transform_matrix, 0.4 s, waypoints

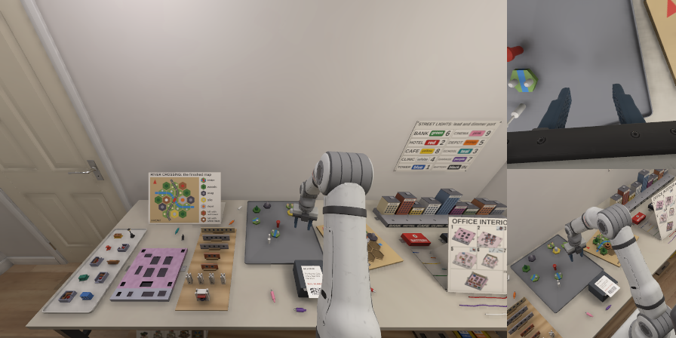R 608 -92 101, 0 0 -100, -25 -97 0, 52. Base. Camera 14 150 770, 87 0 -50, 0 -100 0
matrix: 0.969 -0.249 -0.001 0.608 -0.249 -0.969 -0.003 -0.092 0.000 0.003 -1.000 0.101; gripper: 0.052
base: 0.000 0.000 0.000

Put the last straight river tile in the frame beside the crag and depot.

matrix: 0.949 -0.316 0.005 0.635 -0.316 -0.949 -0.002 0.034 0.005 0.001 -1.000 0.088
